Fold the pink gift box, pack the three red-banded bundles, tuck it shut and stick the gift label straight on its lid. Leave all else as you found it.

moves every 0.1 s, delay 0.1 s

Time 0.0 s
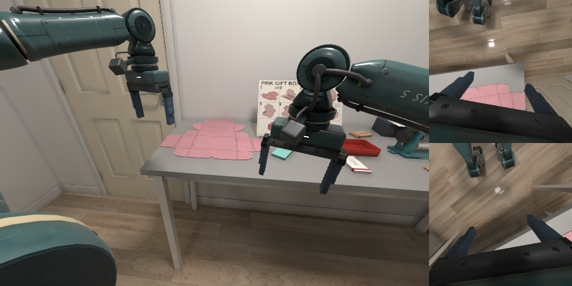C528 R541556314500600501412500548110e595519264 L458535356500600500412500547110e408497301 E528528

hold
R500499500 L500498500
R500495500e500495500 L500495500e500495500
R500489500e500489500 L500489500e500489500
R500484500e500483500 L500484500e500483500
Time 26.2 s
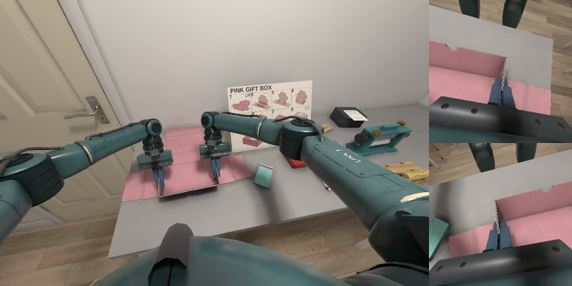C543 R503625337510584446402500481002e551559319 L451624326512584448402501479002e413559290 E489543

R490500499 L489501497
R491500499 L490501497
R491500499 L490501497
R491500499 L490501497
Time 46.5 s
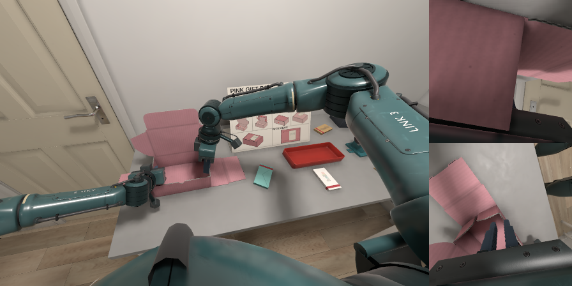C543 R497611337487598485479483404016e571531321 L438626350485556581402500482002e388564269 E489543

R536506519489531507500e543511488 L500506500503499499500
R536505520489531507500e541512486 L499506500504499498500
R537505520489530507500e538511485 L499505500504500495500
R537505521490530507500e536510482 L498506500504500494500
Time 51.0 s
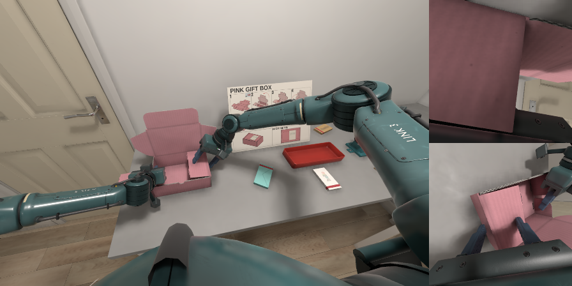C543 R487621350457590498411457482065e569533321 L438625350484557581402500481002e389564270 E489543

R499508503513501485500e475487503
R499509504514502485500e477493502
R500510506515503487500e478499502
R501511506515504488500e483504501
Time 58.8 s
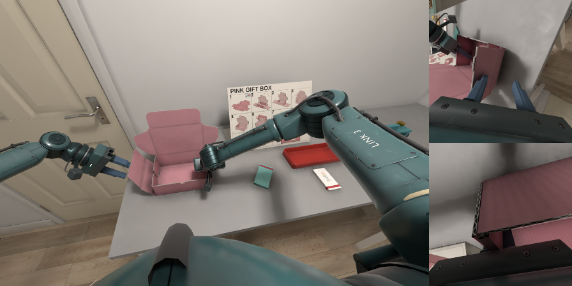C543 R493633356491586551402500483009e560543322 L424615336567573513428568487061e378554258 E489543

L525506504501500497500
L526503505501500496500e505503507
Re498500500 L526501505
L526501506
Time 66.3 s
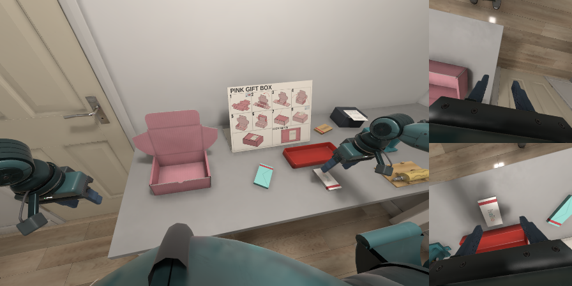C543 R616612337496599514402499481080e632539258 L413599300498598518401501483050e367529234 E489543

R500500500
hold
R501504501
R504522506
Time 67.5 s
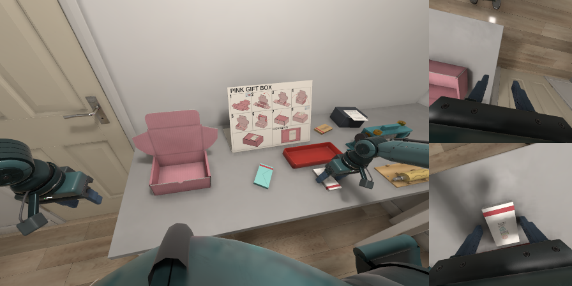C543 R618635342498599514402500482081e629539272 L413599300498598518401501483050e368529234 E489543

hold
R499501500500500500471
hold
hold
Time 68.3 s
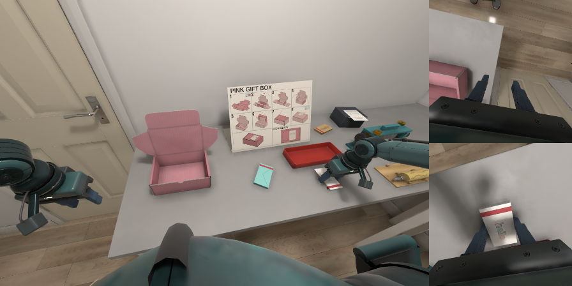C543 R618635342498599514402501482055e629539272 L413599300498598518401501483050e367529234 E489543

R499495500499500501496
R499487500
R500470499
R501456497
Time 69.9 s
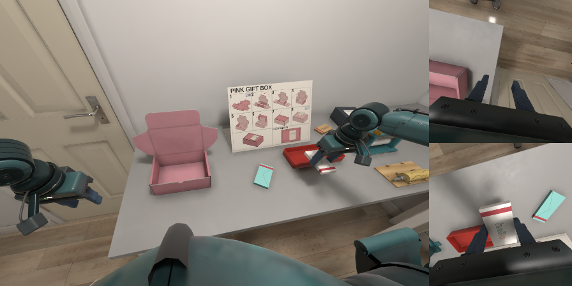C543 R591606342498599514402500482054e629536270 L413599300498598518401501483050e367529234 E489543

R446491503
R446491503500501500500e484491533
R446491503
R447491504
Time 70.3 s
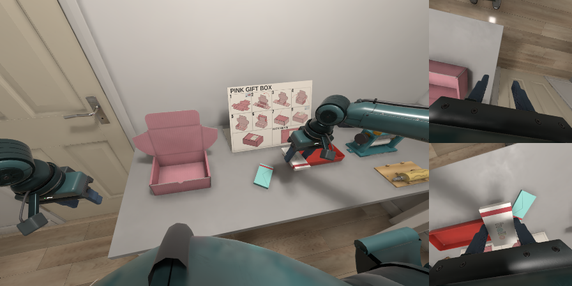C543 R568602343498599514401501483054e623533284 L413600300498598518401501483050e367529234 E489543

R446494503
R446497503
R447502504499500500500e466495537
R446505504e462495536
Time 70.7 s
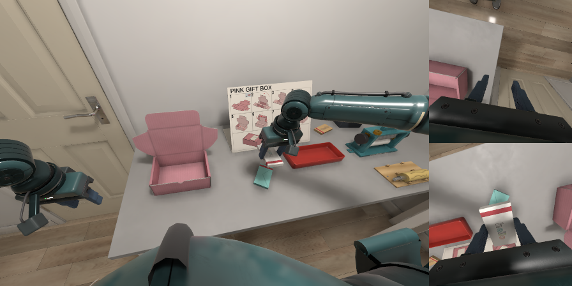C543 R544601345498599513401500483054e610531301 L413600300498598518401501483050e367529234 E489543

R446507504500501500500e460499533
R447508504e457501530
R446507504e455503527
R446507504e454502523
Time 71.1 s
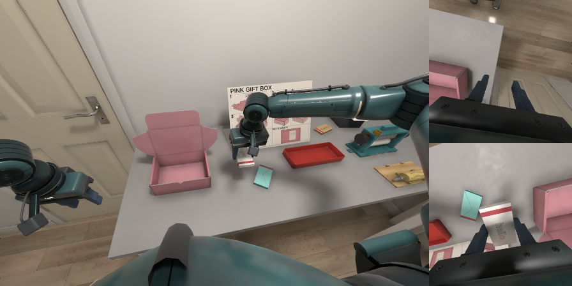C543 R521604346498599513401500484054e591531314 L413600300498598518401501483050e367529234 E489543

R445507504
R446508504
R446507504
R447508504501500500500
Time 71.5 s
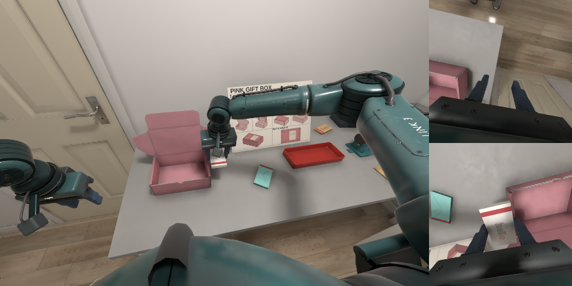C543 R497608348498599513401500484054e569534321 L413600300498598518401501483050e367529234 E489543

R446510502e446508505
R448515500
R455523499
R464532500
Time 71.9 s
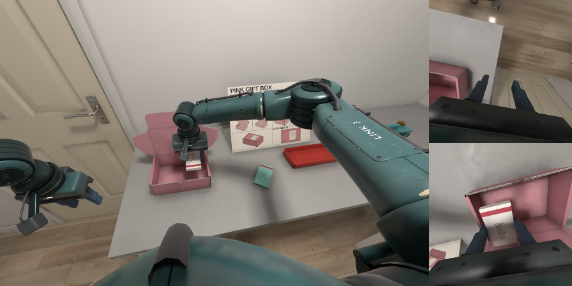C543 R475614348498599513401500484054e547540322 L413600300498598518401501483050e368529234 E489543

R476540501
R486543502
R494536502e486518494
R499525501e493512496
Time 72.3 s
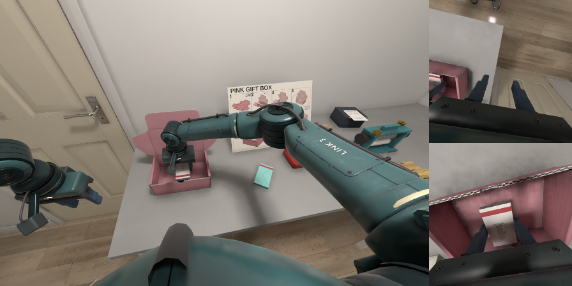C543 R467631348498599514401500484054e536550319 L413599300498598518401501483050e367529234 E489543

R501512501e498507498
hold
R501501500
hold
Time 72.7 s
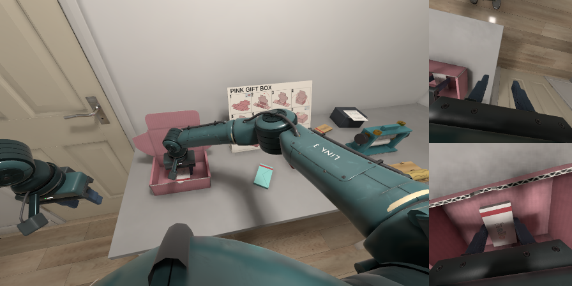C543 R467634348498599514401500484054e536552318 L413600300498598518401501483050e367529234 E489543

hold
hold
R500499500500501500526
R500498500
R500497500
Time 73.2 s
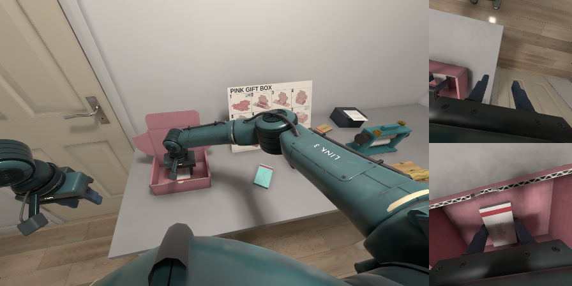C543 R467634348498599514401500484060e536552318 L413600300498598518401501483050e367529234 E489543

R500496500
R501491500
R502482500
R505466500
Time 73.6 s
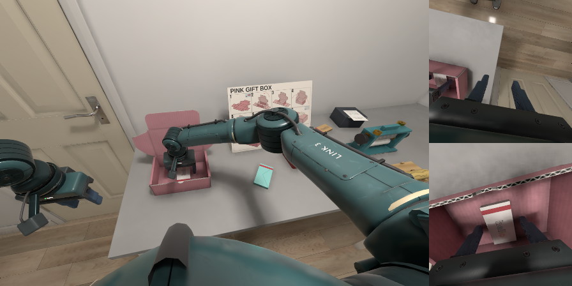C543 R468631348498599514401500484080e537550319 L413600300498598518401501483050e367529234 E489543

R510453501e517472508
R524455498e531468508
R538464495
R548478495499503500500
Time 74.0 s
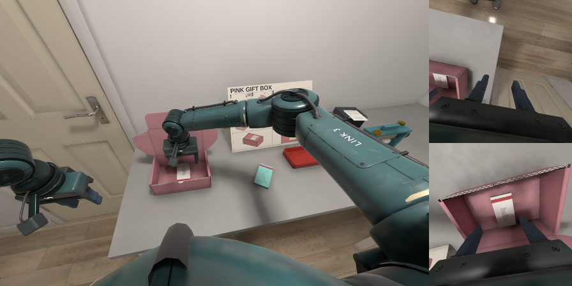C543 R475614347497599515401500484080e551538322 L413600300498598518401501483050e368529234 E489543

R552489495499508500500
R555497496499512499500
R557501497499514499500e549493492
R557503497499514499500
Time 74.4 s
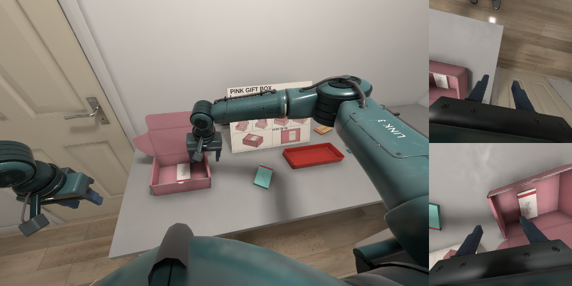C543 R497609346499599514400500497080e572535321 L413600300498598518401501483050e367529234 E489543

R556503497500515500500
R556504497500515500500
R556504497499514500500
R556504497499514499500e540498478
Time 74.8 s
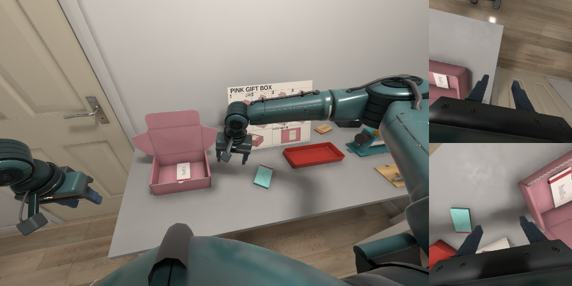C543 R522610345502599514402499519080e592534313 L413599300498598518401501483050e367529234 E489543

R556503498500515499500e539497475
R555503498500515500500e538500472
R552503498500514500500e535502471
R532502499500508500500
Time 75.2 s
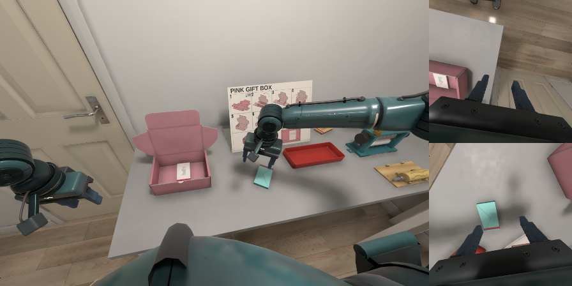C543 R546611344505599513408499540080e609534302 L413600300498598518401501483050e367529234 E489543

hold
R500500500
hold
R500503500
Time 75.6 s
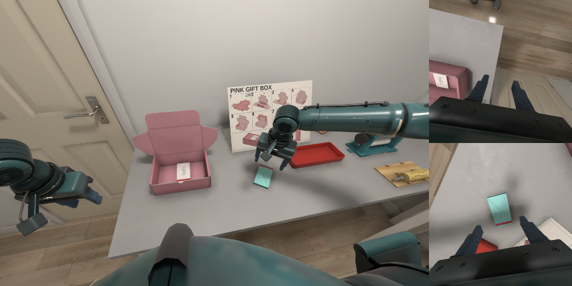C543 R552612344506599513410500544080e611534300 L413599300498598518401501483050e368529234 E489543

R501522503500501500500
R501542506
R502545506
R502536506
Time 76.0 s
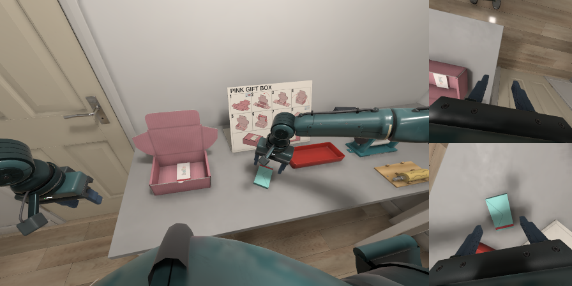C543 R552623345506599512410500544080e608540302 L413599300498598518401501483050e367529234 E489543

R502528504e492510506
R502523503e492506506
R501513502e496503503
hold
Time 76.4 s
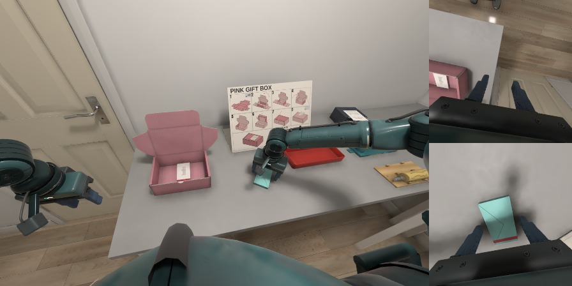C543 R553635347506599512410500544080e605543304 L413600300498598518401501483050e367529234 E489543

hold
hold
R499500500500500500471
hold
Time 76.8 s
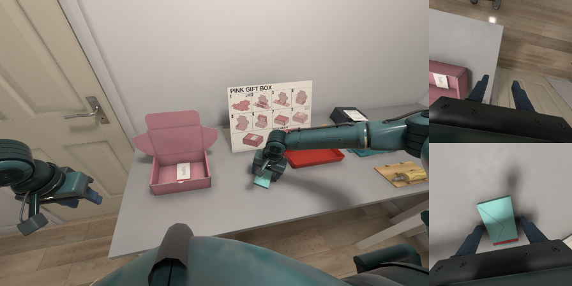C543 R553635347506599513410500544075e605543304 L413600300498598518401501483050e367529234 E489543

R500500500
hold
hold
hold
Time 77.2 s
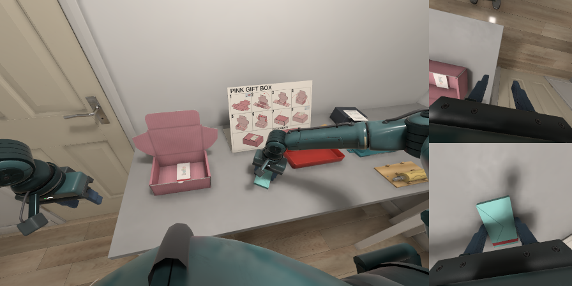C543 R553635347506599513410500544057e605543304 L413600300498598518401501483050e367529234 E489543

R500499500500500500493
R500494500500500500504
R500486500
R499471498
R499457497
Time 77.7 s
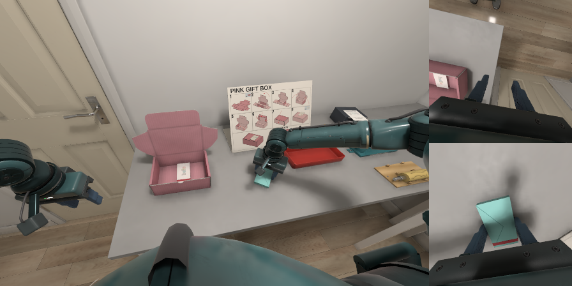C543 R553631347506599513410500544057e607541303 L413600300498598518401501483050e367529234 E489543

R498449497
R499453497
R499471498e504487496
hold
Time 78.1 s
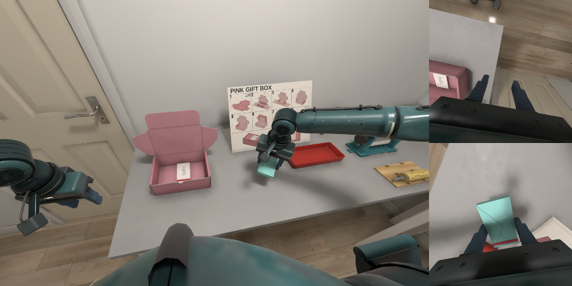C543 R552611346506599513410499545057e611534300 L413600300498598518401501483050e367528234 E489543

R500500500
hold
R496498500500499500500
R479493501500494500500
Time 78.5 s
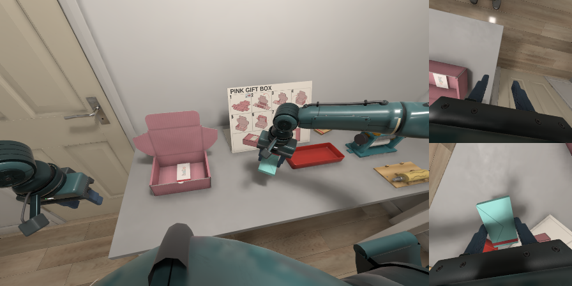C543 R552611346506599513410500544057e610534300 L413600300498598518401501483050e367529234 E489543

R461487502500489500500
R452485503500487499500
R450484503500487500500e466491524
R451485502500487500500e464489522
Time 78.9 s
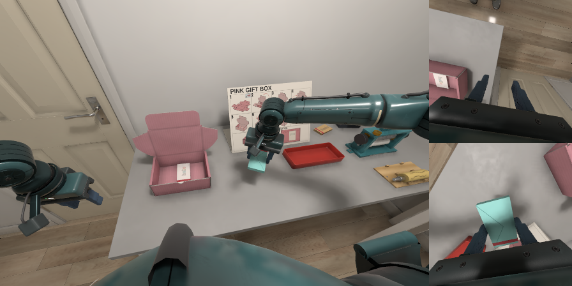C543 R536606346505599513405500530057e598532310 L413600300498598518401501483050e368529234 E489543

R451486502500487500500
R451495503500487500500
R451505503501487501500
R450511503501486501500
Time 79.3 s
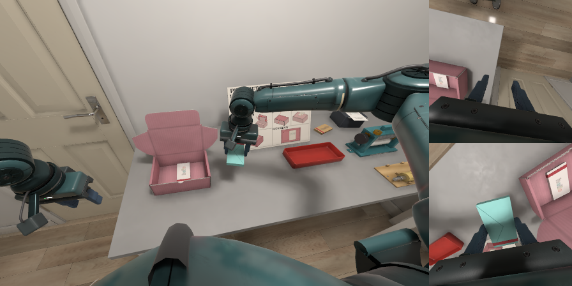C543 R514601347502599513401500511057e581530318 L413599300498598518401501483050e367529234 E489543

R450513503500487501500e457506512
R451514503500487500500
R451514503501487500500
R451514500501491500500
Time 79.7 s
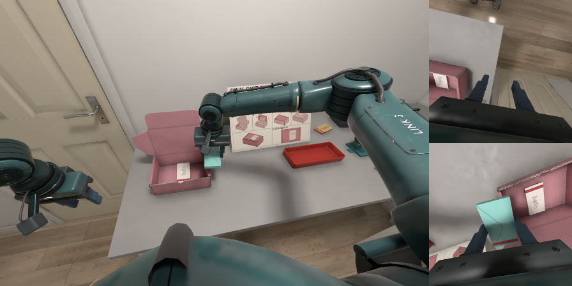C543 R493607348499599514400500491057e562534322 L413599300498598518401501483050e367529234 E489543

R452516499500495501500
R457522499
R465528499e461518495
R475534500501500500500e470519493
